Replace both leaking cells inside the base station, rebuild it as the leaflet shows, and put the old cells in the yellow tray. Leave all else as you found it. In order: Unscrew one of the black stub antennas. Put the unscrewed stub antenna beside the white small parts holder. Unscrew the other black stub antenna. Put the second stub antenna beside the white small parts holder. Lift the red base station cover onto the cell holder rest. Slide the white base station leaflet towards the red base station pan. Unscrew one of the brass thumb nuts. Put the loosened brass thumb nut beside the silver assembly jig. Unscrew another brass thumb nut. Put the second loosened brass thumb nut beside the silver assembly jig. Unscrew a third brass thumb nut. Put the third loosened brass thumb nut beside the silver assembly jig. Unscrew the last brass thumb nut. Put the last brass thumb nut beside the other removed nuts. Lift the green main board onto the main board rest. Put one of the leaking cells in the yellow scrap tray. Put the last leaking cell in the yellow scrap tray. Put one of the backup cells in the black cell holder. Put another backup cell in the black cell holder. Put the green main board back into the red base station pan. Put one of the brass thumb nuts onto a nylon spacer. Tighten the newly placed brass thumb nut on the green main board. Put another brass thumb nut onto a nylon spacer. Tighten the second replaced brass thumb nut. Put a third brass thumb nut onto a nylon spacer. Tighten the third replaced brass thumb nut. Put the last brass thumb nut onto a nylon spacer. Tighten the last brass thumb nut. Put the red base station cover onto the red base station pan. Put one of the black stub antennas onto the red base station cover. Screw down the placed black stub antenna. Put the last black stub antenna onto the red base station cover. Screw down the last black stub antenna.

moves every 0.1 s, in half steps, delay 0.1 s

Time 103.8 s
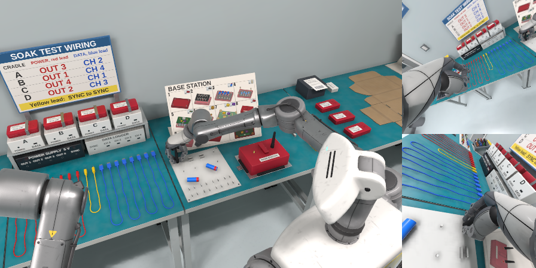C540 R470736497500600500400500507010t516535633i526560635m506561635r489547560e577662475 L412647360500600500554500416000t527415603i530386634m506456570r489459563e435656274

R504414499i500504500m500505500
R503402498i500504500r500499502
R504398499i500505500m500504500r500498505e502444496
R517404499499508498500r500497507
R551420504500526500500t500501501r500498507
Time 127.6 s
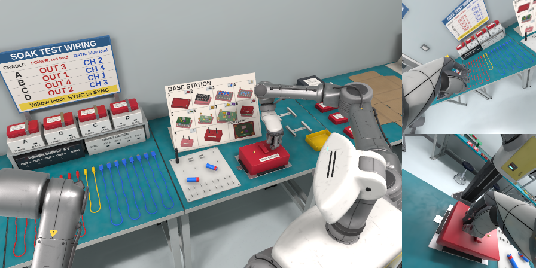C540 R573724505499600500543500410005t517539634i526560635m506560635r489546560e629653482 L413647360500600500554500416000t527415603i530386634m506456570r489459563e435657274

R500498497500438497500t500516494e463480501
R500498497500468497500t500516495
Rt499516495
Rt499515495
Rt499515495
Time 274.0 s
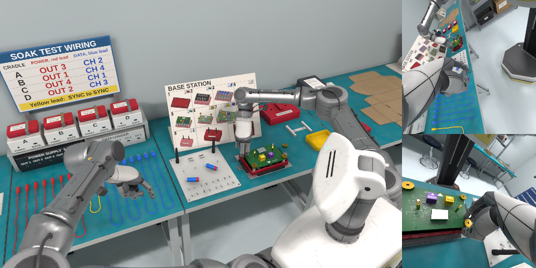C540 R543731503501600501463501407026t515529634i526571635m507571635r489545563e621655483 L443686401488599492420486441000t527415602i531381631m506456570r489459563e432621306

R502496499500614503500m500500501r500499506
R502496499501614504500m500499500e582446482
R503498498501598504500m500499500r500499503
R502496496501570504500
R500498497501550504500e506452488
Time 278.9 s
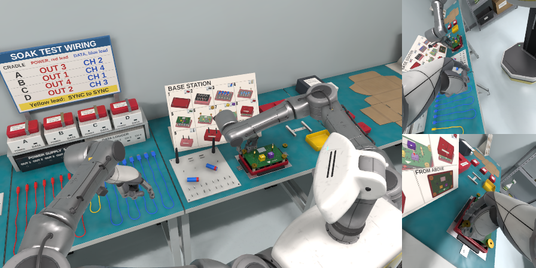C540 R543730503500600500588500547017t515532635i526565636m507566636r489543571e604654482 L443686401488599492420486441000t527415602i531381631m506456570r489459563e432621307

R503498498500486500500t501510497
R503498498500470500500t501510497i499495498m499493497r500500497
R503498500501450502500t500509498r500500497
R503498500501430502500t500509498r500500497
R503498500500410500500t500511498i499495499r500501497e562482502
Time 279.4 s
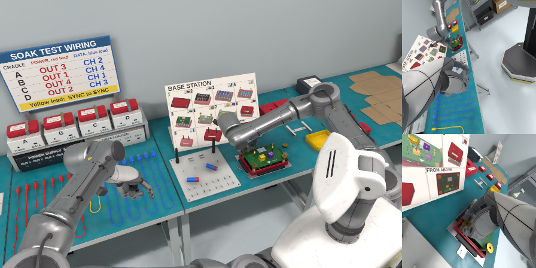C540 R543731503500600500572500569015t516533634i525564635m506565635r489543566e610653483 L443686401488599492420486441000t527415602i531381631m506456570r489459563e432621306

R504498499500396500500t501512497i499494499m500493498r500501497
R503498498498390501500t501514496i499494498m500493497r500501497
R504498499500388503500t500514496m500492497r500501497e602492492
R504498499500388503500t500514496
R504498499500388503500t500514496r500501498e597488481
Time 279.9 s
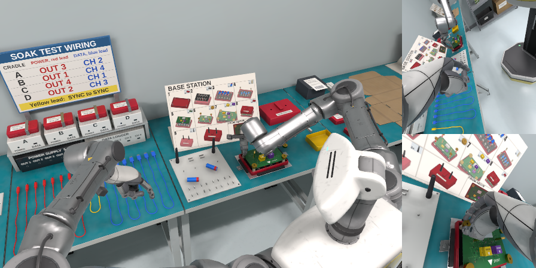C540 R543730503501600500497500600014t516534634i525564635m506564636r489545562e628650482 L443686401488599492420486441000t527415602i531381631m506456570r489459563e432621307

R504500499498386501500t500514496r500502499
R504498499498390501500t500513496e557474482
R504500499497400502500t500513496i499493498
R503500498497408502500t500513496
R503500498498424504500t499512496e457424493
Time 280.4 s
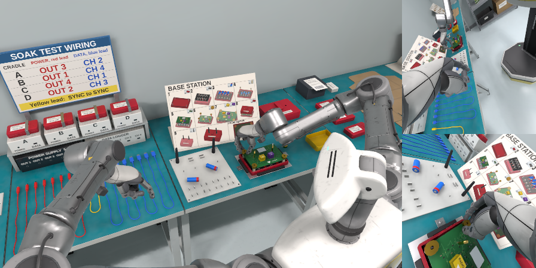C540 R543730503502600500415501553014t516535634i526564635m506565636r489547560e644644477 L443686401488599492420486441000t527415602i531381631m506456570r489459563e432621307

R503498500500444503500t499512496e445428494
R502498503500458500500t499512496e456460499
R501498502500460500500t499512497
R502498499500458500500t499512497
R504500499499452498500t499513496
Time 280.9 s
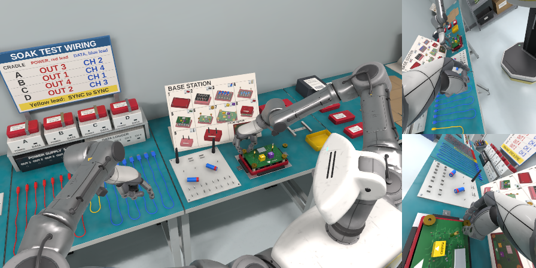C540 R543730503500600501400500504013t516534634i526564635m506564636r489547560e637633476 L443686401488599492420486441000t527415602i531381631m506456570r489459563e432621307

R503500500499432498500t499513496
R502498499499412498500t499513496
R503498498497398500500t499513496
R502500499499390498500t499513496e409562520
R502500499499388498500t499513496
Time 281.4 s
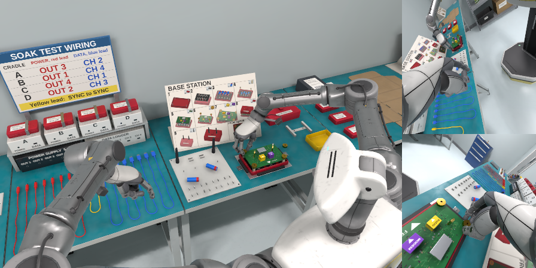C540 R543730503500600500425500434013t516535634i526564635m506564636r489547560e629654482 L443686401488599492420486441000t527415602i531381631m506456570r489459563e432621307

R502498499499388498500t499513496e382538508
R502500499500388497500t498513496e380522499
R502498499500390497500t498513496e384506491
R502498499502406496500t498513496 Le499500506
R503498500502430496500t498513496
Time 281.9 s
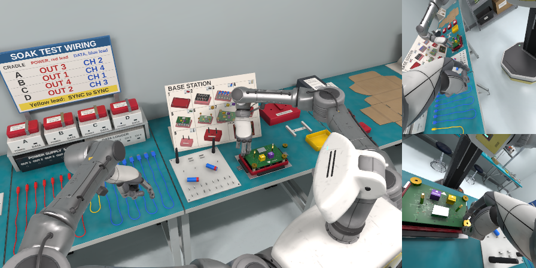C540 R543730503498600499514499401013t516534634i526563635m506564636r489547560e604658482 L443687401488599492420486441000t527415602i531381631m506456570r489459563e433622306

R503498500502460496500t498514496m500493497
Rt498513496
R504498499502496499500t498509498i499496499m500495498
Rt498509498
Rt498509498
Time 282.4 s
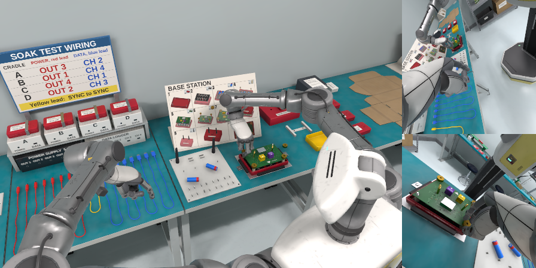C540 R543730503500600500539500408014t516533634i526563635m507564636r489547560e600658482 L443686401488599492420486441000t527415602i531381631m506456570r489459563e432621306

Rt498510497
Rt498510497
Rt497510497
R506500501t497510497
Rt497510497
Rt497510497
Rt497512496i499495498m500494497
Rt498513496m500493497
Rt499507498i499497499m500496498
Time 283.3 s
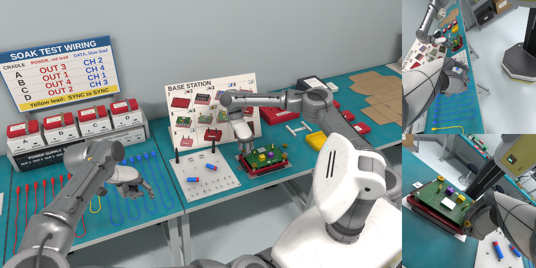C540 R543730503500600500538500408014t516534634i526563635m507564636r489547560e600658482 L443686401488599492420486441000t527415602i531381631m506456570r489459563e432621306

Rt500501500i500500501m500499500
R504498499500506500500t500499500i500501500m500501500
R504498499500512500500t500499500i500501500m500501500
R504500499500534500500t500499500i500501500m500501500
R502500499500570500500t500499500i500502500m500501500
R503498500501598502500t499496500i500505500m500504500e570492509
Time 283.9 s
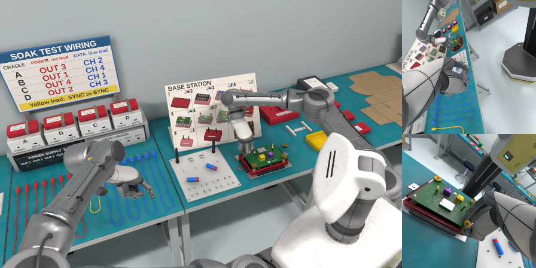C540 R543731503501600500522500402018t515531634i526565636m507566636r489547560e605658482 L443686401488599492420486441000t527415602i531381631m506456570r489459563e433621307

R504498499501610502500i500506500m500506500r500498505
R504496499500614503500t500498500r500497507e602480502
R503498498500614503500t500501500r500497507
R502496499500612503500m500500499r500499505e596460487
R502496499501612504500r500500504
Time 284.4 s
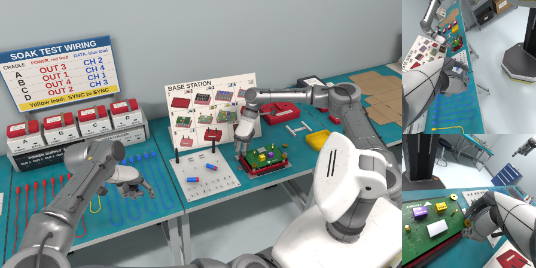C540 R543731503502600500431502428027t515529634i526571636m507572636r489544568e630651482 L443686401488599492420486441000t527415602i531381631m506456570r489459563e432621306

R502496499501600504500r500500503e558440480
R501496494501572504500
R499496496501552504500
R500498497502544503500e491448489
R502498499501542502500
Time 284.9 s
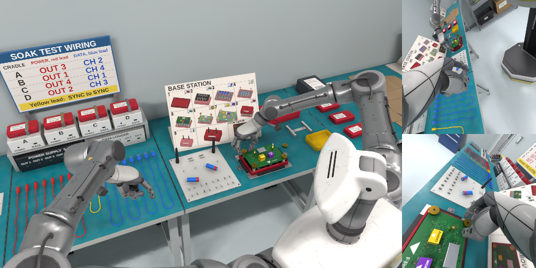C540 R543731503501600500400501490026t515529634i526571636m507571635r489544571e638636477 L443686401488599492420486441000t527415602i531381631m506456570r489459563e432621307

R502496499501540502500e473442488
R501496494501538502500e496482495
R500500490500534503500
R504502495500534503500
R504500502501536502500
